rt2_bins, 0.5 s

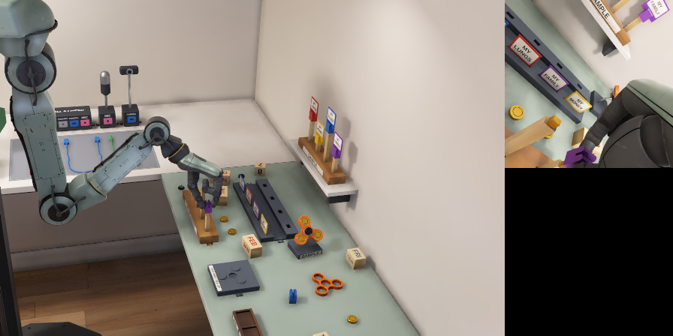R 529 21 902, 9 -26 -96, 100 5 8, 3, tips 20 40 148, 23 71 150, 8 54 76, -14 52 68. Base. Camera 388 -1562 1945, 14 85 -50, 99 -13 6

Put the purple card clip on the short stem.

0 128 128 119 127 129 128 255 128 128 128 128 128 128 128 128 128 128 128 128 128 128 128
